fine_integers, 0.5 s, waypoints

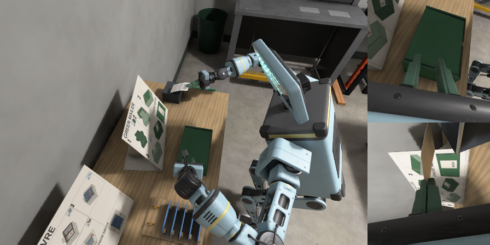R 671 -85 995, 64 76 -12, -16 -2 -99, 0. L 455 380 1011, 32 -75 -57, -92 -38 -2, 25. Base. Camera 270 843 1833, 27 -59 -76, -90 -44 2
67061,-8547,99458,-15768,6690,-4377,10,45482,38035,101071,20001,-13580,10596,2548,0,0,0

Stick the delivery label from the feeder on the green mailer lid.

59950,743,100576,-15889,6510,-4249,0,45481,38048,101068,20003,-13579,10596,2548,1,2,0
